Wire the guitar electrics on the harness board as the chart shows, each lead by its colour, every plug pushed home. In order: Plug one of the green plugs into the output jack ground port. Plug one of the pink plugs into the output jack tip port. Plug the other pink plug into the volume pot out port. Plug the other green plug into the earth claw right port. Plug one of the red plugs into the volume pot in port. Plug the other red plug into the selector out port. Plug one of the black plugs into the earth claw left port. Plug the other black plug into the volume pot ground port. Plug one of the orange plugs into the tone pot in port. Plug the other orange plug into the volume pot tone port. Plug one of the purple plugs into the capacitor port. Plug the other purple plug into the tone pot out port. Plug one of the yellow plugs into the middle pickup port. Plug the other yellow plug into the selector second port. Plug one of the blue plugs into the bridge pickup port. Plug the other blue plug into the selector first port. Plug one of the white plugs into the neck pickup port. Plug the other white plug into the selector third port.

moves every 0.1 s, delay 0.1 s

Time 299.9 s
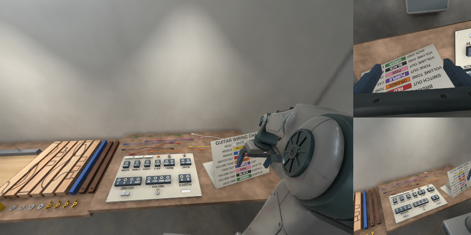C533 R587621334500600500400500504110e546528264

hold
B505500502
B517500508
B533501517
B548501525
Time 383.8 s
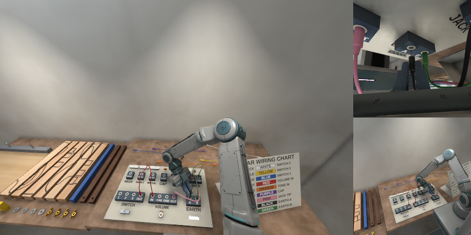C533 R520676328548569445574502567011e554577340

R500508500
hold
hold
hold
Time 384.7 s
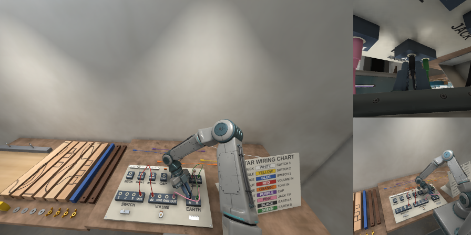C533 R520680328548568445574501567011e553580342

hold
hold
hold
R501504499500500501500
R500500500500500500510
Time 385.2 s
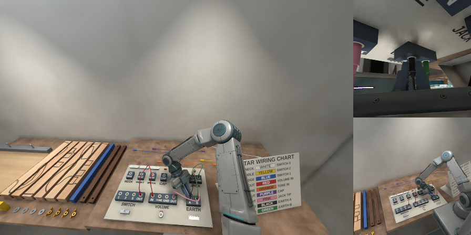C533 R520681328549567445574501567011e552581343

hold
hold
hold
R499497502
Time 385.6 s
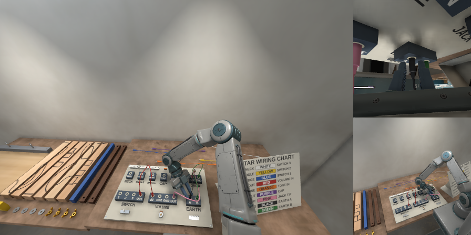C533 R520681328549567445574501567021e552581342

R492488510
R485478518
R481470523504501498500
R482466521508503496500
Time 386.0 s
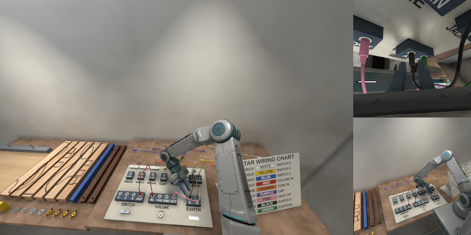C533 R516675333549567445574501567021e551580342

R485459511513504494500
R488453500515505494500
R491448492517505494500
R493448491517506494500
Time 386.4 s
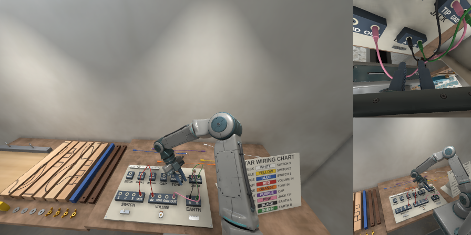C533 R510658336551573455577483561021e546567334

R495455497517506494500
R496465506517507495500
R498476516517507495500
R499485522518507496500
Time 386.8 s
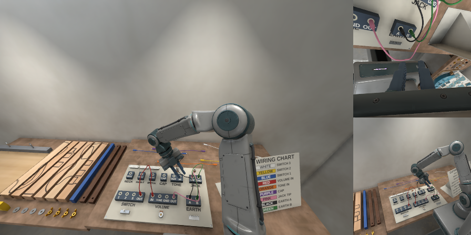C533 R508641336553579469580464547021e543551320

R500492526518507496500
R500497529519508497500
R500501531519508498500
R499505532518507499500
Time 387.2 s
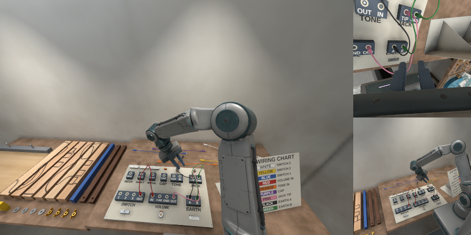C533 R508638347555582484583451528021e540547315

R499508533518507499500
R500510533519508500500
R500512533519508501500e497506507
R500514533519508501500
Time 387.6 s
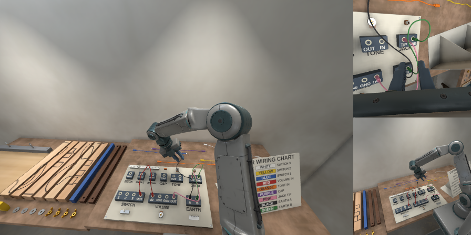C533 R508641360554584499584446505021e538548316

R500517534518507502500
R499518534519507503500
R500520533519508503500
R500522531518508504500
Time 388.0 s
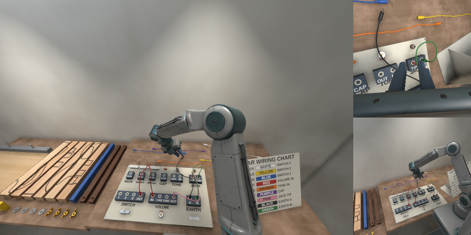C533 R507648373552584515585450483021e536551319

R500525530518507504500
R499526528518507505500
R500527525518507506500
R500528523518507507500
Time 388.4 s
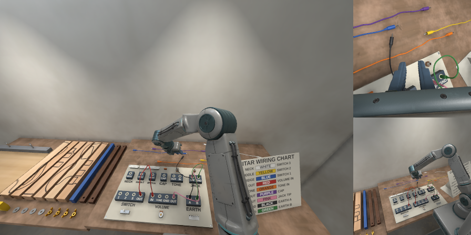C533 R507658385549582530585463462021e533556324

R500528520518507507500e494514512
R499529517518507508500
R500529515517507508500
R501528512516506508500
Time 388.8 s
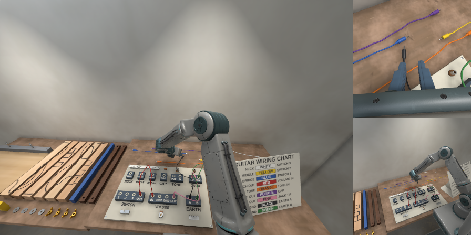C533 R507670393545577545583483447021e530561329

R500527511513505507500
R499526509509503506500
R499517506505502503500
R500507502
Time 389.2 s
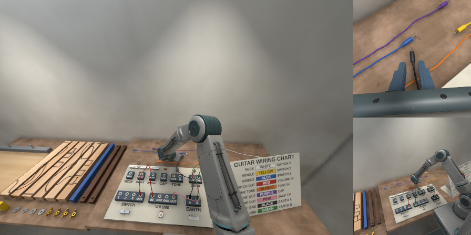C533 R507680398541573554581499441021e527567333

hold
hold
hold
hold
R505505506500499500500
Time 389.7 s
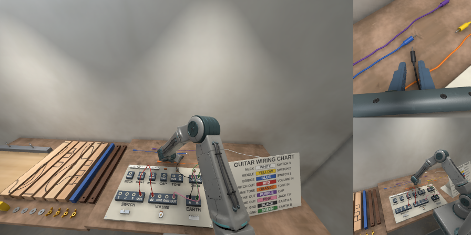C533 R507681398541573555580500440021e526569334

R511511512500498500500
R514516516500497500500
R513518514501497501500
R508519510
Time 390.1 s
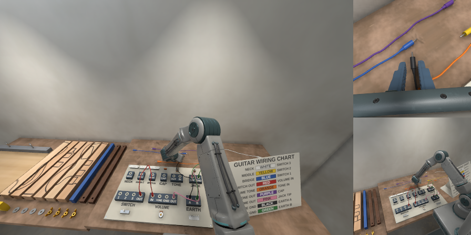C533 R510686402539573556582500443021e527572336

R506518506500499500500
R502512503
R501506501
hold
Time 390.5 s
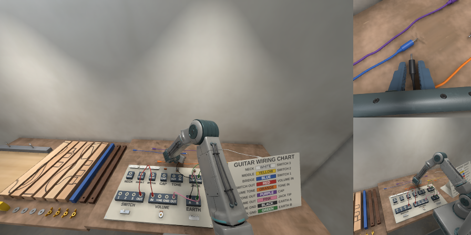C533 R512692405538573557583500444021e528576339

hold
hold
R500500500500500500479
hold
R500500500
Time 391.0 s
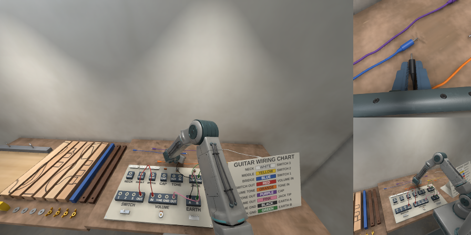C533 R512692405538573557583500444011e528577340

hold
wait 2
R499486496497500500500e507489495
R497473493493499501500e512479489
R496464488487499501500e516473485
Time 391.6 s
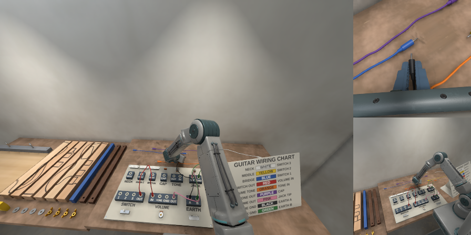C533 R512689404538574555583499444010e529576339

R494467484483498501500
R492469480480497502500
R492472477480497502500
R492474475480497503500
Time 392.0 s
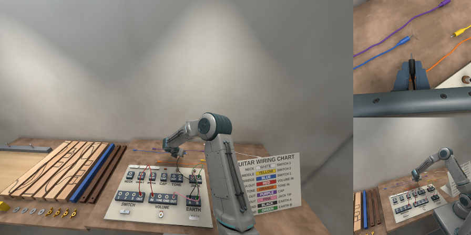C533 R510676397535586538585488448010e535566333

R491476474480497503500
R490477473480496504500
R490478472481496504500
R491479472481496504500
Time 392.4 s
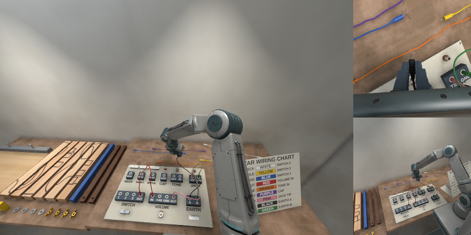C533 R506666386530594515588478457010e541561330

R490481472481496505500
R489483471481496506500
R488485470481496506500
R487489470481496506500
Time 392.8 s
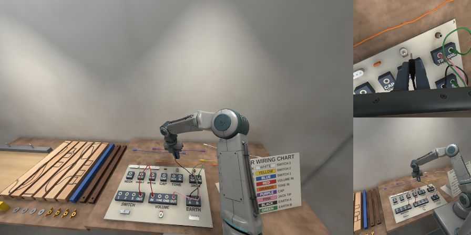C533 R502659375523597491592475469010e546560329

R485493470481496507500e509512509
R484499470481496507500e509516512
R484503471482496508500
R483508472482497509500
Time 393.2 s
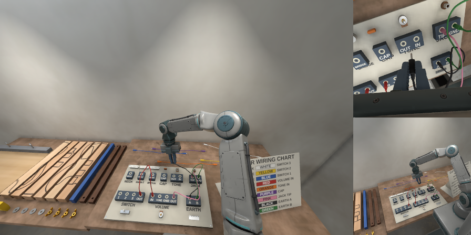C533 R496656363516593468595477481010e549564332

R484512473483497509500
R487518475483497509500
R490522476483497510500
R493525478483498511500
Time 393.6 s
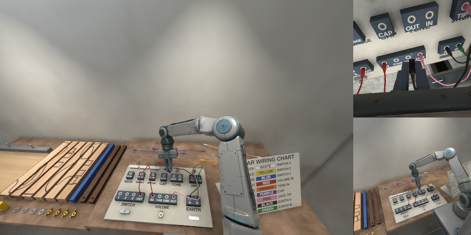C533 R490662352507584447598486490010e552573338

R496526477484498511500
R497524471486498510500
R497520465489499508500
R497514462
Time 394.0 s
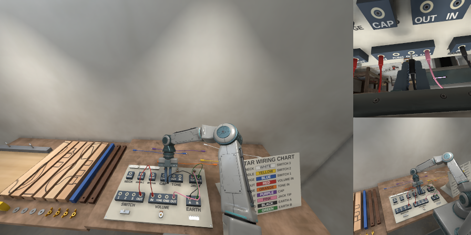C533 R488672342498571430600498495010e556587344

R498510464498500501500
R499505477
R500502491
hold
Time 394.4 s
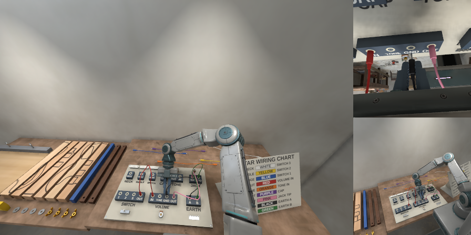C533 R488676330496569428600500495010e559589345

hold
hold
R499502500500500501500
R499504501
R499506500500499501500
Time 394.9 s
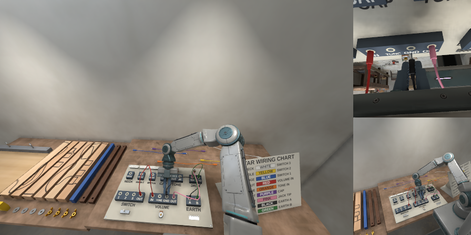C533 R487676330496569428600501495010e559589344

R500508500
R500509500
R501509500
R500509500
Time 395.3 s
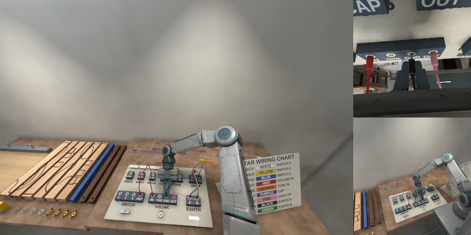C533 R487679330496569427600501496010e559591345

R499511500
R500512498
R500514497
R499513497
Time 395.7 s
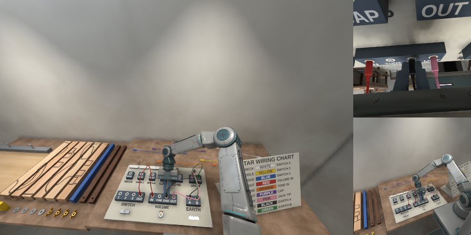C533 R487682330496568427600501496010e558593346

hold
hold
R500505499501500500500
R500500500501500501511
hold
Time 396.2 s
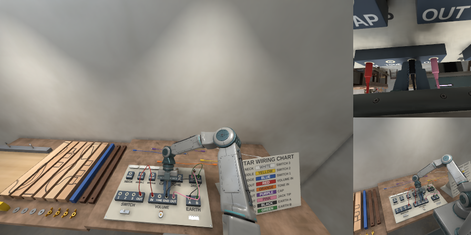C533 R487682330496568426600501496010e558594347

R500499500
R500499500500500500500
R500497503
R500488513
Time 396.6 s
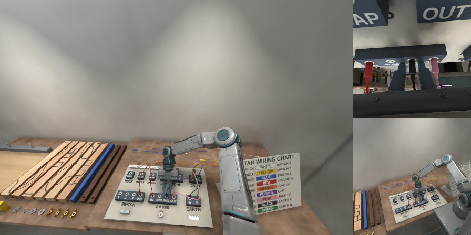C533 R487682330496568427600502496021e559594346

R501476524
R498470531501504497500
R495470531501508494500
R490474529501513491500
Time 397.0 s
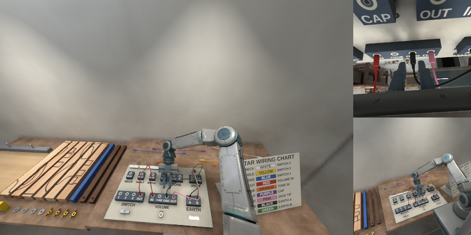C533 R487674338495568427600501494021e558591345

R487477527501515490500
R484479528501517489500
R481479529500517489500
R480479529500518489500
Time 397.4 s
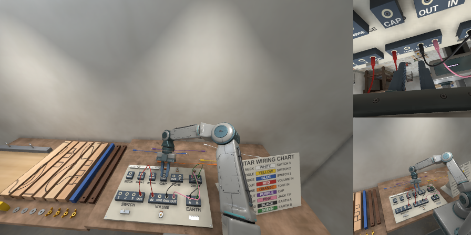C533 R482664349490570430596488474021e553586344

R480479527500517489500
R482477525500517489500
R483477522500517489500
R488477517500518490500
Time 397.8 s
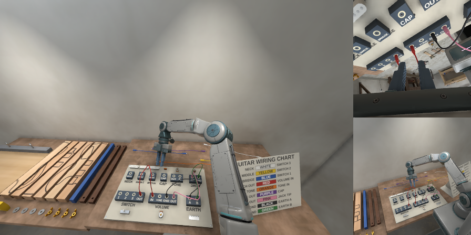C533 R474655360484572433584474452021e544583344

R491477512499518490500
R496477509498518490500
R497477507498518490500
R499477505498518491500
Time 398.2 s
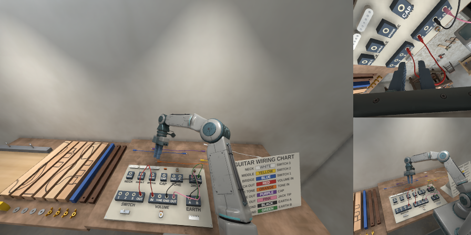C533 R470646366479574437565462434021e541578342

R500477504498518491500
R501477504498518491500
R500477504498518491500
R500476503497518492500
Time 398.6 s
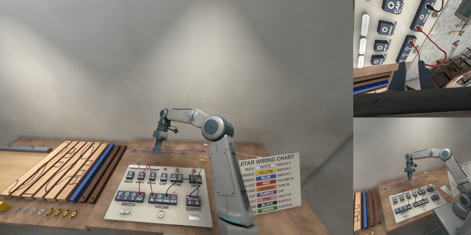C533 R470637368473576441541453422021e541571337

R501476503496518492500
R502477504496519492500
R501477504496519492500
R501478505496518492500
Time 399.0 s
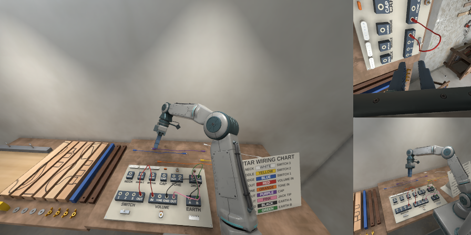C533 R470627369467577445514446417021e541565333

R501479506496518492500
R501480509495518493500
R501481510495519493500
R500484513495519494500
